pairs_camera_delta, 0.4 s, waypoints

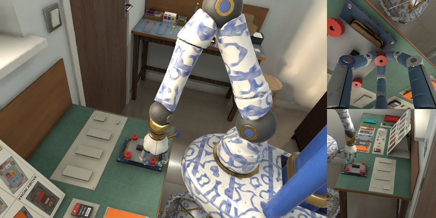R -40 196 815, -13 74 66, -1 66 -75, 20, tips 0 -19 147, 15 9 146, -15 8 146. Base. Camera 737, 13 -74 -66

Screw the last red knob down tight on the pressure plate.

position x=+1 y=+1 z=+0 rotation rx=-6.1 ry=+36.1 rz=+32.3 grip=-15 thumb thumb_x=+0 thumb_y=+13 thumb_z=-6 index index_x=-13 index_y=-8 index_z=-7 middle middle_x=+15 middle_y=-9 middle_z=-8 | base forward=+0 left=+0 turn_left=+0.0
